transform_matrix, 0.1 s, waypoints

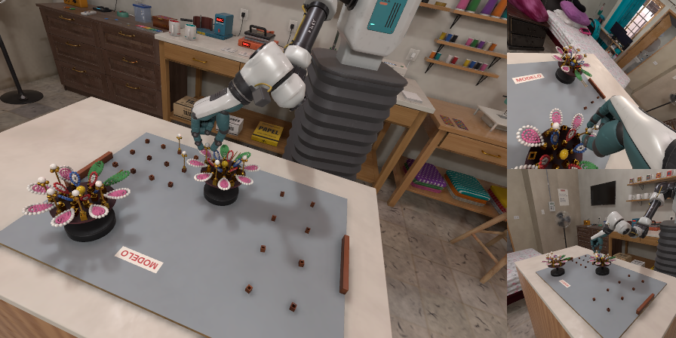R 514 -450 142, 0 -3 -100, 14 -99 3, 6, tips 15 31 125, 16 60 126, 6 44 70, -10 41 63, -22 40 56. Base. Camera 1015 -361 475, -80 5 -60, -7 98 16
matrix: 0.991 0.136 0.001 0.514 0.136 -0.990 -0.031 -0.450 -0.003 0.031 -1.000 0.142; gripper: 0.006; thumb: 0.015 0.031 0.125; index: 0.016 0.060 0.126; middle: 0.006 0.044 0.070; ring: -0.010 0.041 0.063; little: -0.022 0.040 0.056
base: 0.000 0.000 0.000

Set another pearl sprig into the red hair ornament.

matrix: 0.991 0.136 0.001 0.515 0.136 -0.990 -0.032 -0.450 -0.003 0.032 -0.999 0.143; gripper: 0.009; thumb: 0.015 0.028 0.125; index: 0.015 0.063 0.126; middle: 0.006 0.044 0.071; little: -0.021 0.040 0.057
